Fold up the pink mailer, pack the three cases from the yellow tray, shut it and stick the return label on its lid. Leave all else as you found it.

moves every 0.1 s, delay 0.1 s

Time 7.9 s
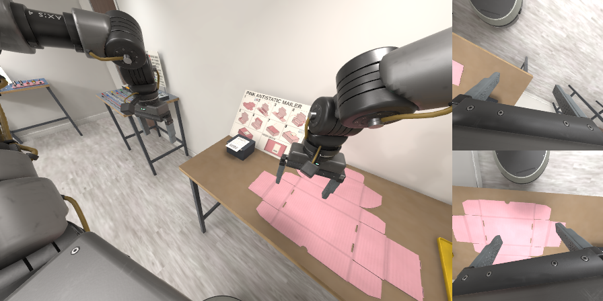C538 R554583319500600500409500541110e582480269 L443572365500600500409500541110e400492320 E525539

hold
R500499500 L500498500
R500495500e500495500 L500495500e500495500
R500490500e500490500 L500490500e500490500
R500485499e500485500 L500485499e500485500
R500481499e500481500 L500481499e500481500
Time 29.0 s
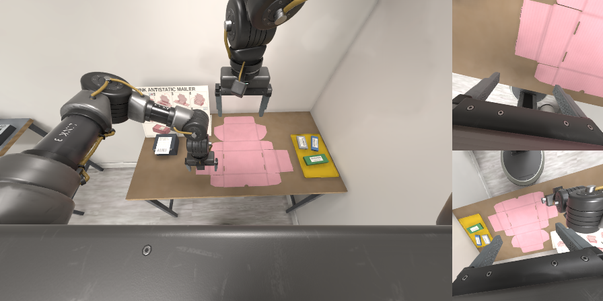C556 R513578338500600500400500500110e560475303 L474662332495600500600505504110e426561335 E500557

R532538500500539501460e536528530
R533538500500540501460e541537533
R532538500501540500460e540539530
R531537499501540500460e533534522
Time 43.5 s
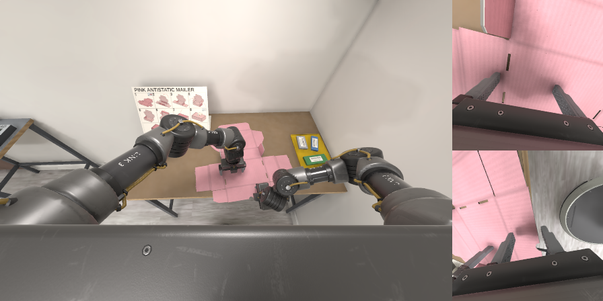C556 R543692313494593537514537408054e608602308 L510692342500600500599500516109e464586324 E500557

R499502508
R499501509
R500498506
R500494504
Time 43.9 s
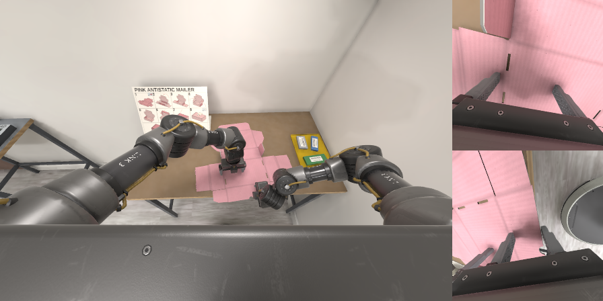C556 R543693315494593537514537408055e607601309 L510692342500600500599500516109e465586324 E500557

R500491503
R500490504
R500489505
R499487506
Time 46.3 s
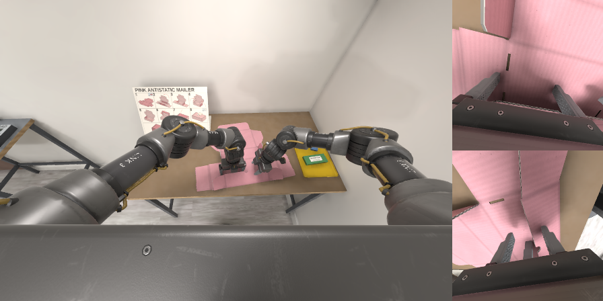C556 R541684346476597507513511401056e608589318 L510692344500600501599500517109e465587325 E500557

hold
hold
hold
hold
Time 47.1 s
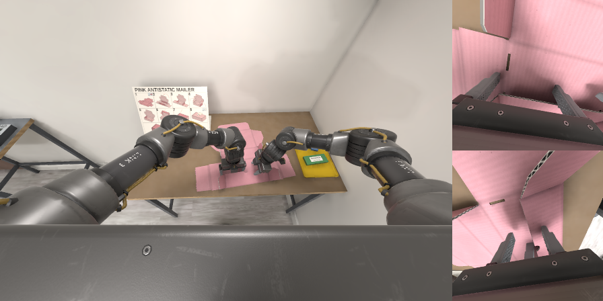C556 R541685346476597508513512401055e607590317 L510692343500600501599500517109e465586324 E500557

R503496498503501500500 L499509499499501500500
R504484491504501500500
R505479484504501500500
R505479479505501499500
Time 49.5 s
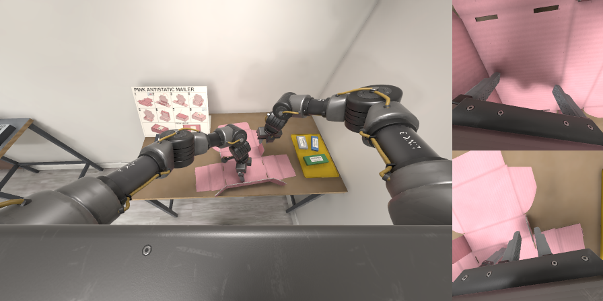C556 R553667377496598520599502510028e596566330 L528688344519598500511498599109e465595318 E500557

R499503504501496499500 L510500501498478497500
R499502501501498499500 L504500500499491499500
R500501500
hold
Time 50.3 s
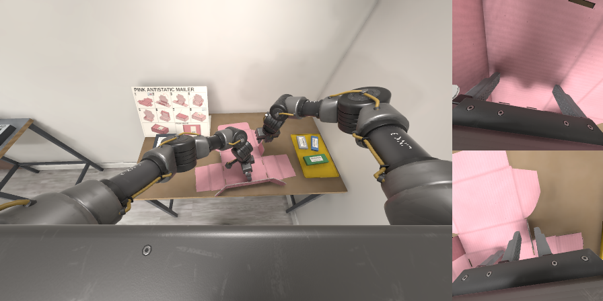C556 R553672380497598521599500516028e592568331 L532689345522597503484500599109e466598316 E500557

R499529503500499501497 L500511502
R499519502 L499509499
R501508502
hold
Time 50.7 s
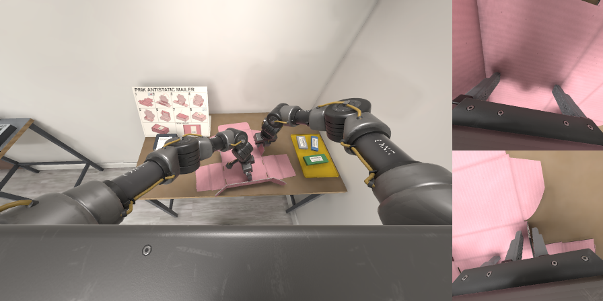C556 R553681381496598520599500517020e588576330 L532691346522597504483500599108e469598316 E500557

R501501501500500500495
hold
R500500501500500500495
hold
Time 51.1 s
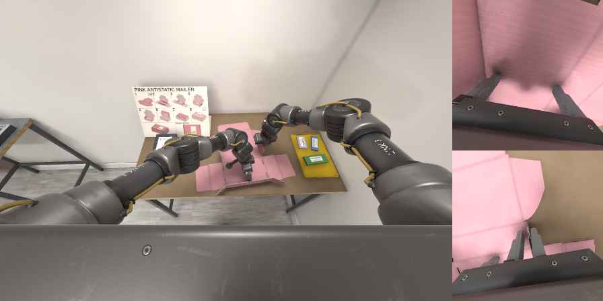C556 R553681381496598521599500517010e588576330 L532691346522597504483500598108e469598316 E500557

R501501501500500500497
hold
R501501501500500500497
R500501501
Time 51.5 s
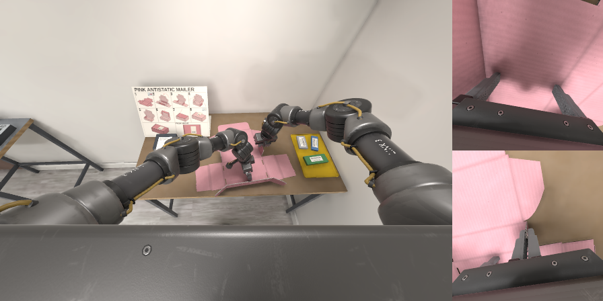C556 R553681381496598521599500517004e588576330 L532691346522597504483500598108e469598316 E500557

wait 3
R500501502500500500505
R500502502
hold
hold
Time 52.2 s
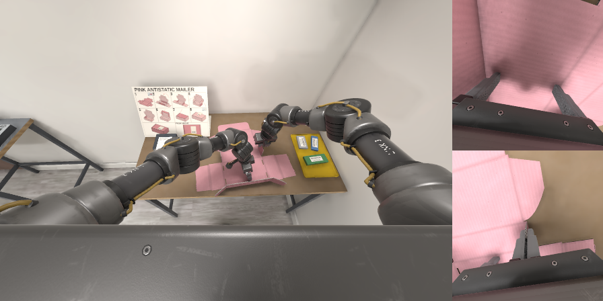C556 R553681381497598521599500517002e588576330 L532691347522597504483500598108e469598316 E500557

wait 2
R501497496
R502492489
R503489483
R504489480
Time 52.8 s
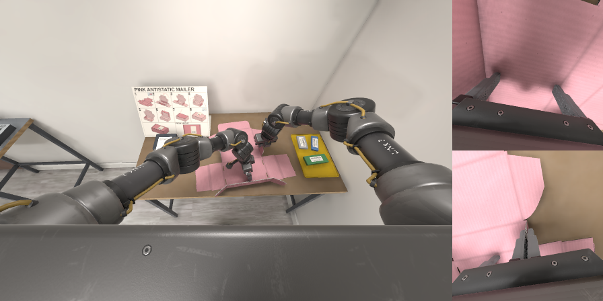C556 R553680379497597522599500516002e591575329 L532691346522597504483500598108e469598315 E500557

R504491479
R503493478 L499509500
R503496477499499500500
R503499478503499501500
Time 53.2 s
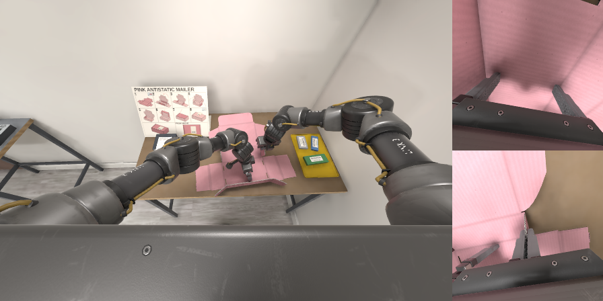C556 R554677373497597523599500516003e598572328 L532691346522598503484500599108e469598315 E500557

R502502479510499502505e526502488 L499506499
R502505481517498503500e530509483 L499504498
R501507482521498504500e530516479 L499502496
R501509483522498505500e529521476 L499500495
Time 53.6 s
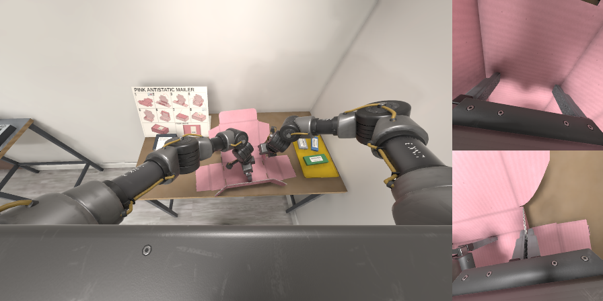C556 R555676365495593537599499516003e607574323 L532691345522598504484500599108e468598315 E500557

R501510485521499505500e522525476 L500499495
R501511488519499504500e516530475
R502512490518499503500e508535476
R503512491518500503500e500539477
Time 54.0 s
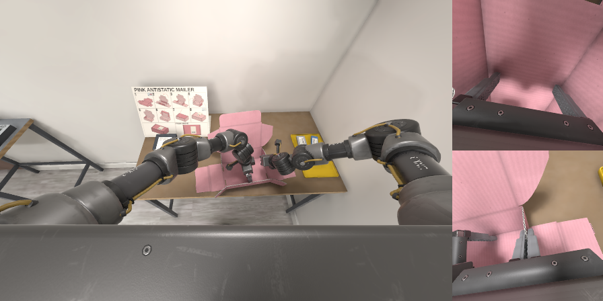C556 R555678360489576564599500517003e617583314 L532691344522598504483500599109e467599315 E500557

R503513491516500503500e494541477
R503517493504501501500e500528480
R502522494490501498500e509511484
R502524495481500496500e510499493
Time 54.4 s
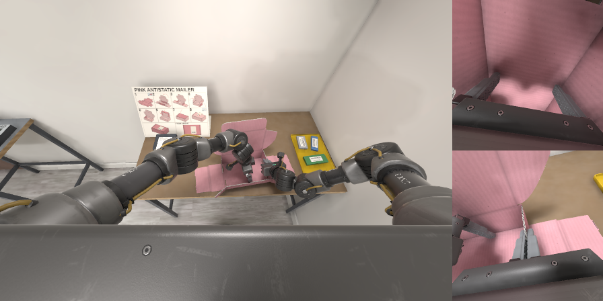C556 R556681356486561578598500517003e617596305 L532691344522597504483500599109e467599315 E500557

R502524495479499496500
R503523496483500497500
R503520498488500498500
R501516500488500498500
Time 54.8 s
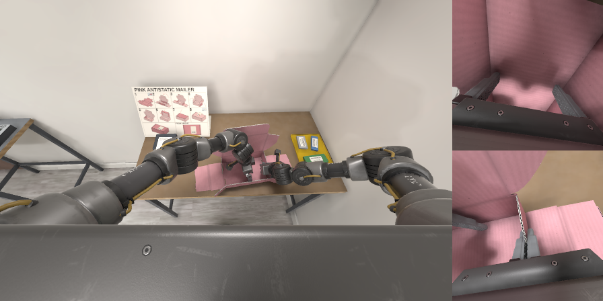C556 R557689354489578562599500517003e620596304 L532690344522597504483500599109e467599316 E500557

R501511501485500497500
R501511501482500497500
R502511501481500497505
R502511501486500497500
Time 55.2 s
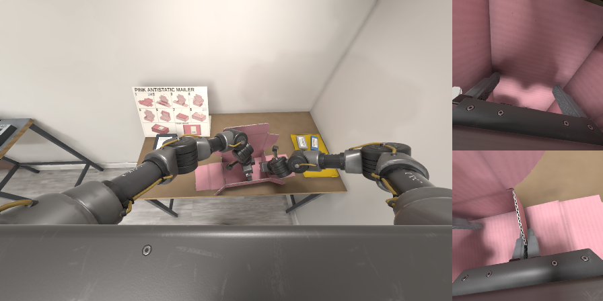C556 R557690355491587549599500517003e617594308 L532690344522597504483500599109e467599316 E500557

R502510501492500498500
hold
hold
hold
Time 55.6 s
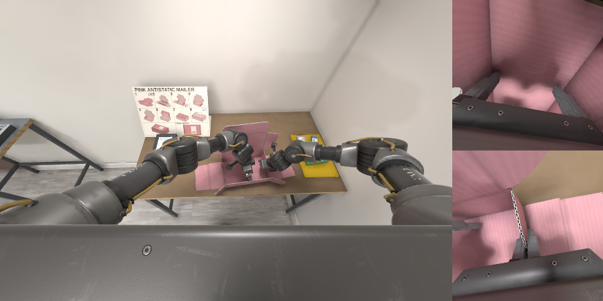C556 R557690354493592539599500517003e615593311 L532690344522597504483500599109e467599316 E500557

hold
hold
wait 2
L501502503
L501503503
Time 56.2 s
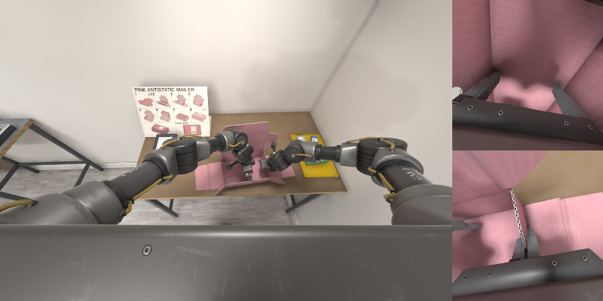C556 R557690354493592539599501517003e615593311 L532690344522597504483500599109e467599316 E500557

hold
hold
hold
R501510501498500499490 L493475499500501500488e478491514
L484451495500501500479e460485523
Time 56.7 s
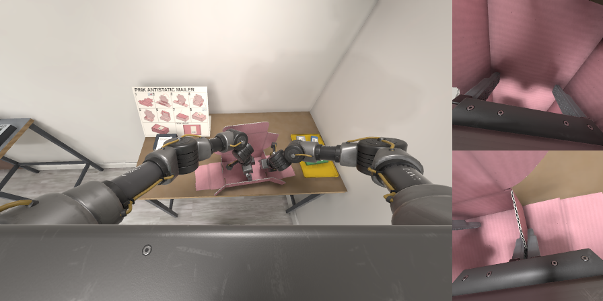C556 R557690354493592539599501517003e615593311 L532691345522597504483500599109e468599316 E500557

L475442489500501501500e455484523
L471452478499501502500e463484518
L468470464498501505500e470481516
L465488452498501507500e478477515
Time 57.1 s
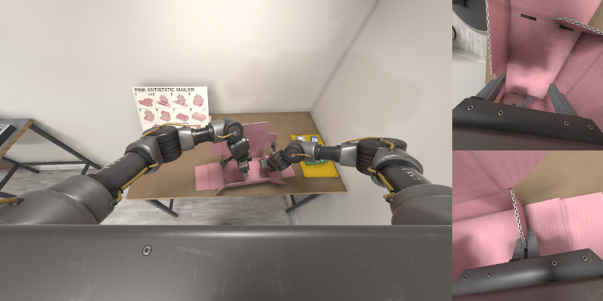C556 R557691355493592539599500517003e615593311 L524671339521598504484499599088e452593324 E500557

L463499444498500508500e487474514
L461500441497500508500e497469514
L461500442497500509500e508467513
L462501444497500509500e518468510
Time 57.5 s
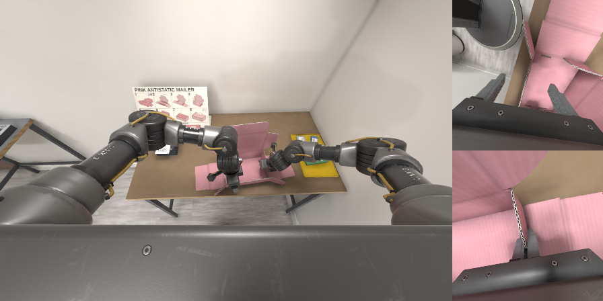C556 R557691355493592539599500517002e614593311 L510667317512599503484499599088e445583330 E500557

L468506452497500508500e517486503
L475511464498500506500e511503498
L483511476498500504500
L489508486
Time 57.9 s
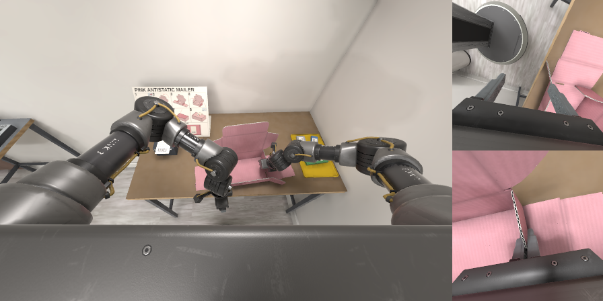C556 R557691355493592539599500517002e614593311 L496669297502600501484499599088e450577332 E500557

L494504494
L498503498
hold
hold
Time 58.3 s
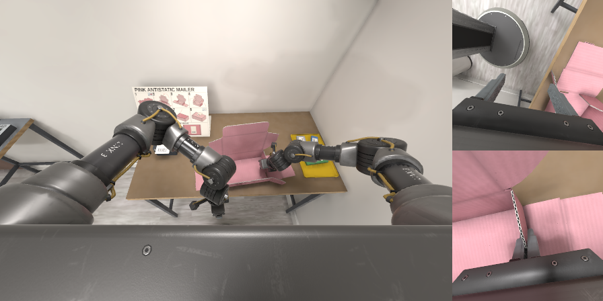C556 R557690355493592539599500517002e614593311 L494671293501600500484500599088e451579331 E500557

hold
L500500502500500501500
L500503501
L500518500
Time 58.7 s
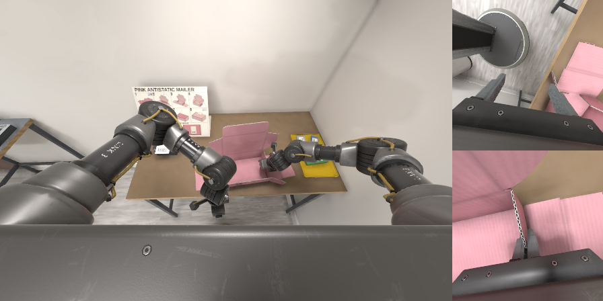C556 R557690354493592539599500517002e614593311 L494671293500600500484500599088e451579331 E500557

L501534499
L500543499
L500541501
L498528514e490512495
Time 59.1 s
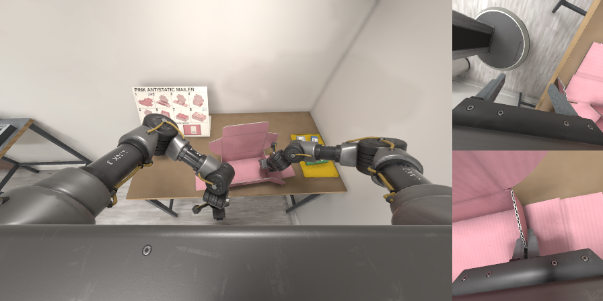C556 R557690354493592538599500517002e614593311 L494684292500600500484500599088e450588327 E500557

L496511529500501499500e487495504
L495501538
L495500540
L500501540
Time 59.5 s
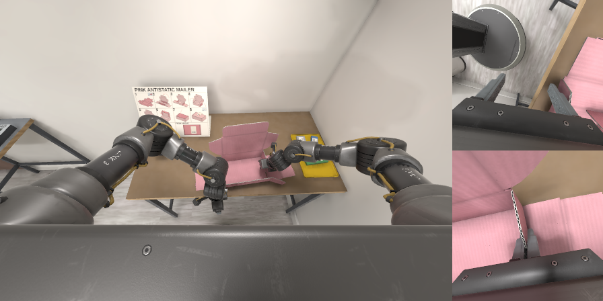C556 R557690354493592539599500517002e614593311 L492689302500600500485500599088e446589327 E500557

L506501539
L516500534
L524500529500500500493
R502510501 L528500522e527495499
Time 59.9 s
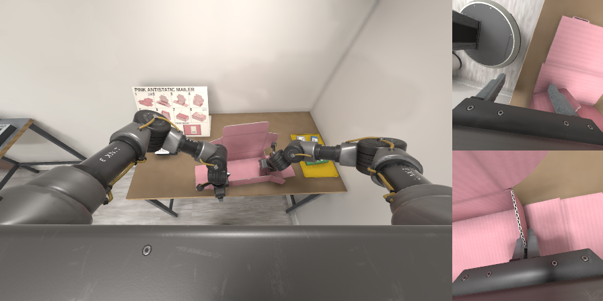C556 R557690355493592539599500517002e615593311 L495689316500600500485500599088e445586329 E500557

L528500515500500500470
L524500513
L521501511500500500461
L517501511
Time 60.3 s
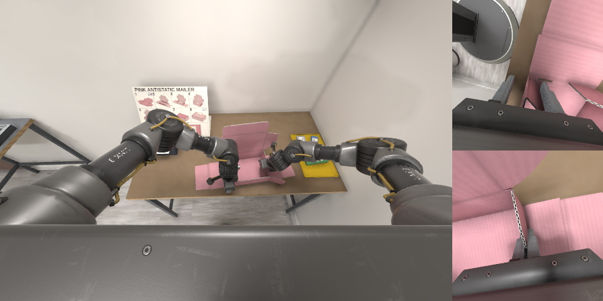C556 R557690355493592538599500517002e614593311 L505689323500600500485500599047e455584328 E500557

L515501508500500500475
L512501504
L511501501
L507501500
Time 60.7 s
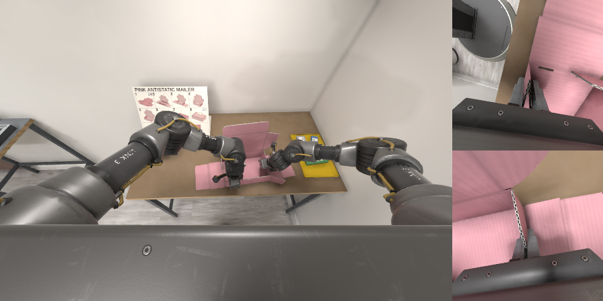C556 R557690355493592538599500517002e614593311 L511689324500600500485500599015e461585326 E500557

hold
hold
L499501502500500500518
L493501504
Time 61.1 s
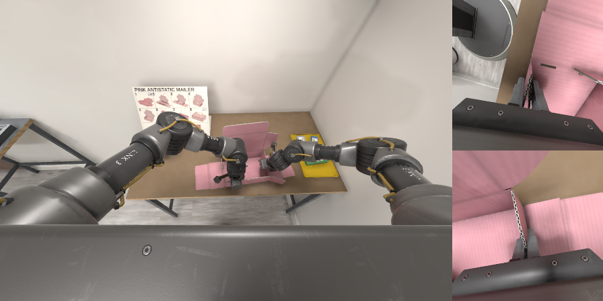C556 R557690355493592538599500517002e614593311 L512689324500600500485500599015e462585326 E500557

L487501506499500500527
L482501506499500500500
L480501504499500500514
L477501501500500500500e480496506
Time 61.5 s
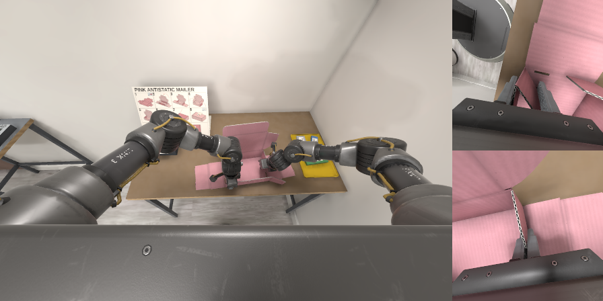C556 R557690355493592538599500517002e614593311 L506689326500600500485500599048e458585327 E500557

L475501498500500500496
L473498493
L472494490499500500528
L466492492
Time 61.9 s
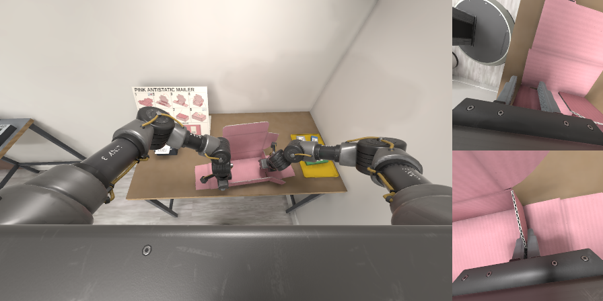C556 R557691355493592538599500517002e614593311 L497689324500600500485500599044e448583329 E500557

L461493496499500500540
L457494498499500500540e459490503
L457496498498500500529e460490501
L457498497e460492499
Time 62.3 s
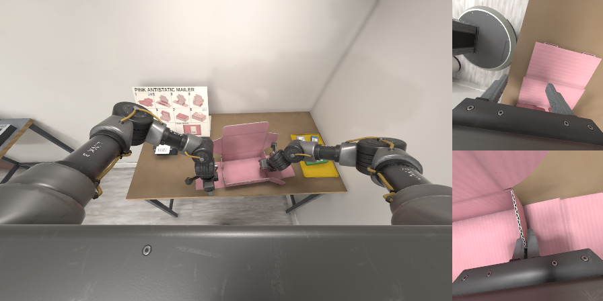C556 R557691355493592538599500517002e614593311 L480685321501600500485500599085e433581331 E500557

L458500495
L461500495
L467500497
L477501498
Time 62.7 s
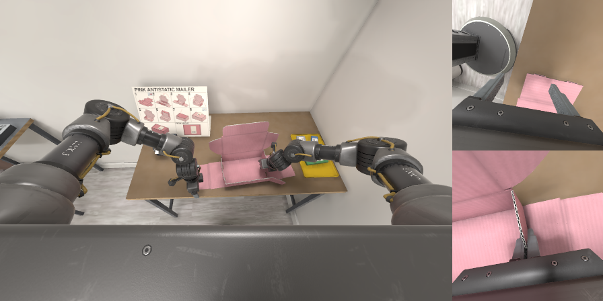C556 R557690355493592538599500517002e614593311 L463684318501600499485501599092e417578330 E500557

L486501500
L493501501
L497501502
hold
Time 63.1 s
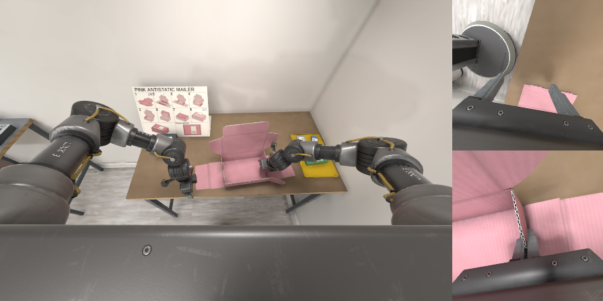C556 R557690355493592538599500517002e614593311 L458684318501600498485502599092e409577328 E500557

hold
hold
L505506502500493500500
L508512504500486500500
L510516504500482500500e510513498
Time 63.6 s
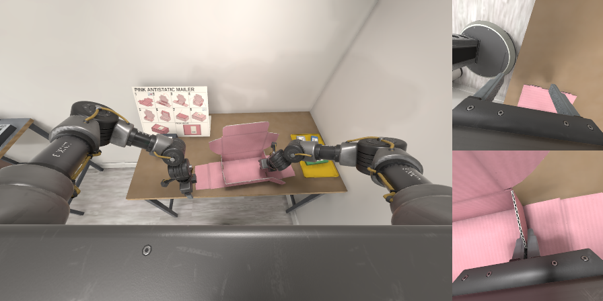C556 R557690355493592538599500517002e614593311 L458684318500600499484502599092e409578328 E500557

L509516504500483500500
L508514503500489500500
L505512502
L504507503
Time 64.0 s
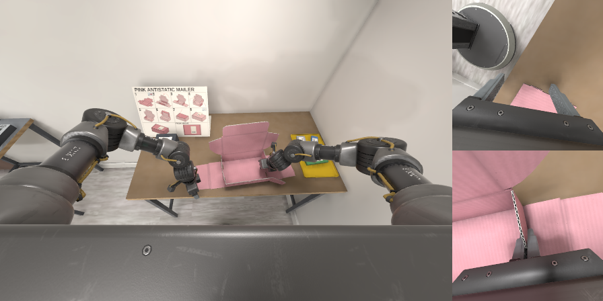C556 R557690355493592538599500517002e614593311 L461690319501600499462501593092e413583327 E500557

L505504502
L508503502
L509503503
L507501502
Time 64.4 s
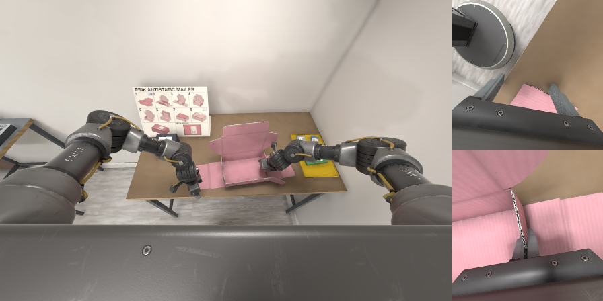C556 R557690355493592538599500517002e614593311 L463692319500600500460500592092e415584327 E500557

L504499502
L503496502
L502495502
L499500502
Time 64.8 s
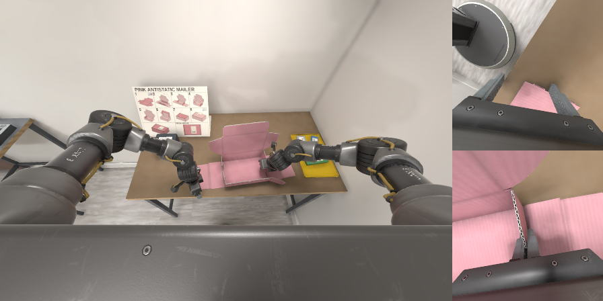C556 R557690355493592538599500517002e615593311 L464691319500600499460501592092e416584327 E500557

L496507501
L499507501
L505503502
L506500502500500496500
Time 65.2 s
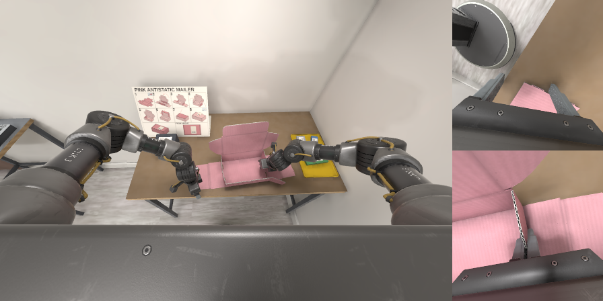C556 R557690355493592538599500517002e614593311 L463692319501600500461501592092e414584327 E500557

L506497502501500490500
L505494502504500486500
L505491502508501483500
L507489502512502481500e451501476
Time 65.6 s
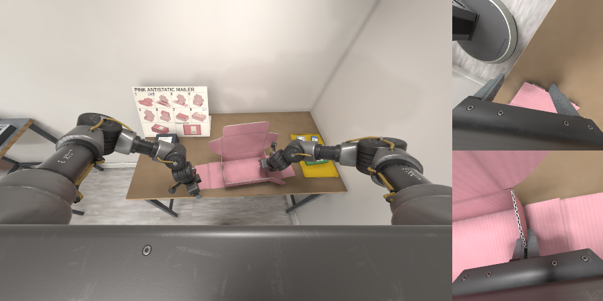C556 R557690355493592538599500517002e614593311 L464691319511599503460502592093e407584324 E500557

L508487502515504479500e449505469
L511489503516509480500
L513492504516514482500
L517500503509515487500
